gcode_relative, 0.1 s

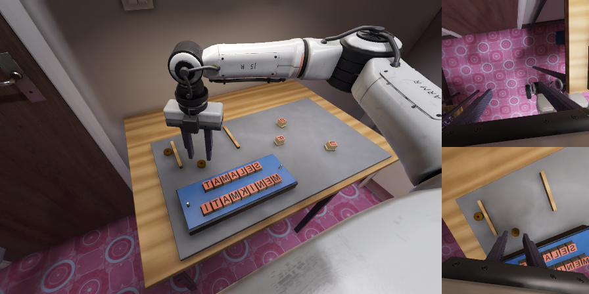R 472 -122 66, 0 0 -100, -54 -84 1, 41. L 350 330 140, 0 0 -100, 1 -100 0, 128. Base. Head -25 47. Camera 142 -34 458, 62 -29 -73, -42 -91 0

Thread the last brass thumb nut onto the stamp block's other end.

T1 G91 G1 X0.0 Y-0.2 Z-8.6
